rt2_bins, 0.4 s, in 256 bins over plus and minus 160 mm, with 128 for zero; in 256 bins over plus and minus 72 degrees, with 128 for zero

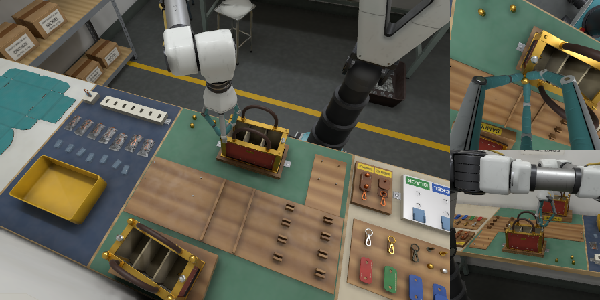R 418 -313 132, 0 0 -100, -5 100 0, 10, tips 0 -10 200, 11 3 199, -9 10 199. Base. Camera 773 -84 740, -44 -28 -86, -49 87 -4

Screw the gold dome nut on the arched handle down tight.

0 128 128 128 128 128 102 255 128 128 128 126 130 127 127 125 128 128 128 128
